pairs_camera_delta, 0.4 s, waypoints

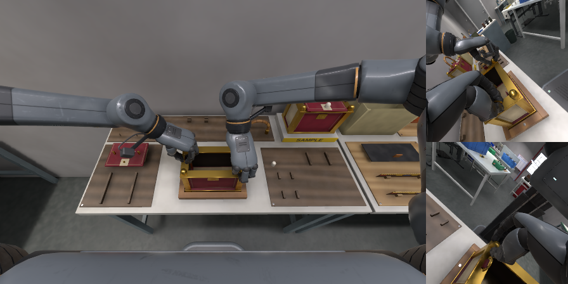R 91 83 525, 0 57 82, 14 81 -57, 11, tips 16 34 123, 25 62 124, 6 61 124, -14 42 57. L -87 52 548, 0 57 82, -100 0 0, 0, tips 17 -37 123, 24 -52 124, 6 -53 124, -14 -43 56. Base. Head 0 55. Camera 1406, 0 -57 -82

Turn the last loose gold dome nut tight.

R: position x=+3 y=+1 z=+0 rotation rx=+0.0 ry=+29.3 rz=+42.2 grip=-11 thumb thumb_x=+3 thumb_y=+13 thumb_z=-4 index index_x=-1 index_y=-8 index_z=-3 middle middle_x=+0 middle_y=-5 middle_z=-2 ring ring_x=+0 ring_y=+0 ring_z=+0 | L: position x=-1 y=+2 z=+5 rotation rx=-0.1 ry=-0.3 rz=-0.2 thumb thumb_x=+8 thumb_y=-37 thumb_z=-20 index index_x=-2 index_y=+22 index_z=-12 middle middle_x=+0 middle_y=+18 middle_z=-10 ring ring_x=+0 ring_y=+0 ring_z=+0 | head pan=+0.1 tilt=+0.0
